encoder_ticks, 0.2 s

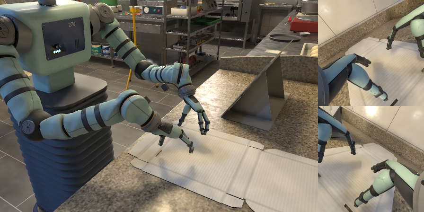R joints 41 15 -20 83 50 -75 48, 594 -62 51, 0 34 -94, 98 17 6, 81, tips 13 -10 103, 18 89 104, 3 90 105. L joints 42 15 -20 82 50 -74 47, 596 56 53, 0 -35 -94, -98 18 -7, 81, tips 13 10 103, 18 -89 104, 3 -89 105. Torso joints 260. Base. Camera 876 -640 516, -45 77 -45, 86 50 -1
2517,2222,1819,2991,2614,1190,2599,81,13,-10,103,18,89,104,3,90,105,2524,2220,1815,2981,2620,1201,2585,81,13,10,103,18,-89,104,3,-89,105,260,0,0,2048

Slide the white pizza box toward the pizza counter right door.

2512,2215,1809,2941,2591,1255,2561,81,13,-10,103,18,89,104,3,90,105,2521,2212,1806,2928,2599,1267,2544,81,13,10,103,18,-89,104,3,-89,105,260,0,0,2048
